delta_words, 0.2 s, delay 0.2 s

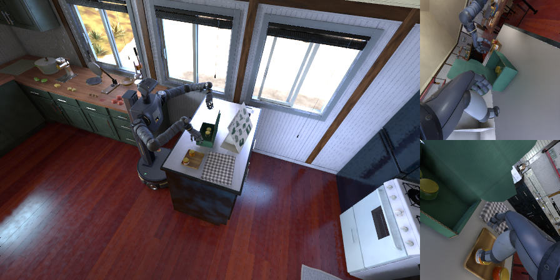R -64 1207 1107, -3 99 -14, 97 -1 -23, 63, tips 15 8 124, 24 86 125, 6 86 125, -10 40 66, -21 39 59. L 57 1162 1535, 35 89 -29, 31 19 93, 45, tips 15 -17 124, 21 -76 125, 4 -76 125, -12 -77 121, -28 -79 109. Base. Camera 1327, 3 73 68, 100 -4 0

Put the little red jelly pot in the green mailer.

R left 46 down 7 near 84 tipaway 0 open 1t500500500i500500500m500500500r500500500l500500500 L right 0 tipaway 0 open 1t500499500i500500500m500501500r500500500l500500500 B500500500
